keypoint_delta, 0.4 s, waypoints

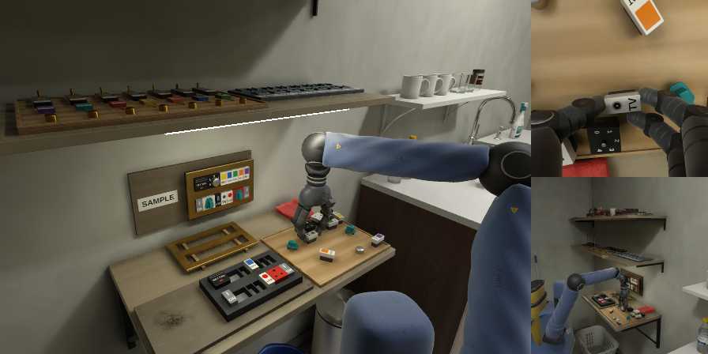R 166 560 905, 0 100 0, -89 0 -45, 32, tips 0 -28 175, 15 32 178, -15 21 176. Base. Camera 602, 1 38 93, 100 -2 0

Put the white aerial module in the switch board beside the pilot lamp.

R481474473485500501513500498t500500500i500493499m500506502 B500500500
